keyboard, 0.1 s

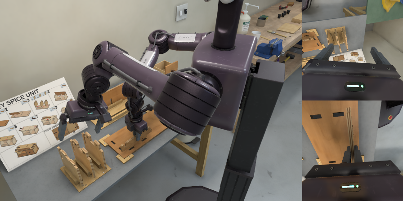R -81 840 824, 0 100 1, 70 1 -71, 8. L -232 526 541, -37 93 -1, -76 -31 -57, 110. Base. Camera 901, -1 60 80, 100 1 0

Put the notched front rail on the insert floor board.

R> f1 x8 L> w1
